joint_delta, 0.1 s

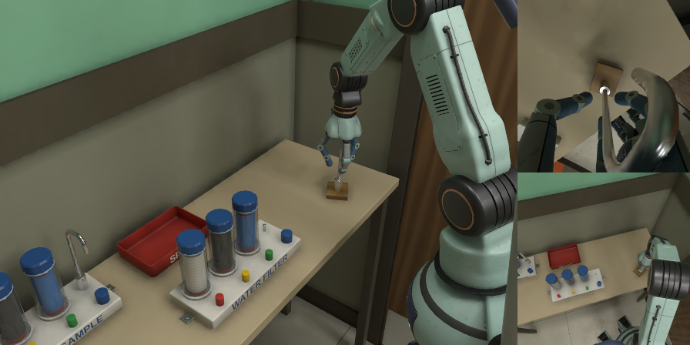R joints 48 18 115 13 43 128, 278 -311 924, 1 3 -100, -100 9 -1, 37, tips 0 -27 147, 23 13 147, -23 13 147. Torso joints 243. Base. Camera 125 817 1619, 27 -80 -54, -95 -31 -2

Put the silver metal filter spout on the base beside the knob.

R503502498504504497499t500503500i498499500m502499500 B500500500
